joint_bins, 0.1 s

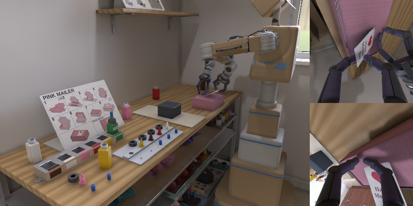R joints 83 3 -110 66 -44 7 -72, 452 11 91, 8 42 -90, -65 -67 -37, 8, tips 0 -13 146, 0 12 146. L joints 81 12 -108 122 -53 -52 -5, 332 7 133, 44 -43 -79, 87 -3 50, 12, tips 0 14 146, 0 -15 147. Torso joints 573. Base. Camera -154 1665 578, 50 -81 -31, -85 -52 -1

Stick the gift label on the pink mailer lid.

128 128 128 128 128 128 128 58 128 128 128 128 128 128 128 128 128 128 128 128 128 16 128 126 128 128 128 128 128 128 128 128
